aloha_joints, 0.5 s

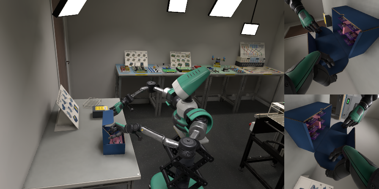R joints 101 63 -94 110 51 -26 -29, 636 -174 1036, 87 -16 -47, 18 98 0, 35, tips 14 21 125, 24 71 126, 6 71 125, -10 40 66, -22 39 59. L joints 98 55 -90 106 55 -28 -35, 649 126 1036, 87 10 -48, -11 99 1, 28, tips 13 -23 124, 24 -66 125, 6 -67 125, -10 -40 60, -21 -40 54. Torso joints 229. Base. Camera 729 1271 1845, -22 -89 -40, -97 21 7
[1.703, 0.964, -1.567, 1.842, 0.966, -0.482, -0.607, 0.29, 0.013, -0.023, 0.124, 0.024, -0.066, 0.125, 0.006, -0.067, 0.125, -0.010, -0.040, 0.060, -0.021, -0.040, 0.054, 1.765, 1.096, -1.649, 1.923, 0.898, -0.451, -0.515, 0.37, 0.014, 0.021, 0.125, 0.024, 0.071, 0.126, 0.006, 0.071, 0.125, -0.010, 0.040, 0.066, -0.022, 0.039, 0.059, 0.229, 0.000, 0.000, 0.000]

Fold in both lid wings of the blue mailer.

[1.476, 0.981, -1.416, 2.012, 0.355, -0.550, -0.264, 0.00, 0.016, -0.043, 0.119, 0.022, -0.056, 0.123, 0.005, -0.056, 0.122, -0.010, -0.042, 0.058, -0.021, -0.041, 0.052, 1.527, 1.117, -1.490, 2.086, 0.277, -0.535, -0.150, 0.25, 0.015, 0.021, 0.125, 0.024, 0.059, 0.126, 0.006, 0.061, 0.125, -0.010, 0.040, 0.065, -0.021, 0.040, 0.060, 0.229, 0.000, 0.000, 0.000]
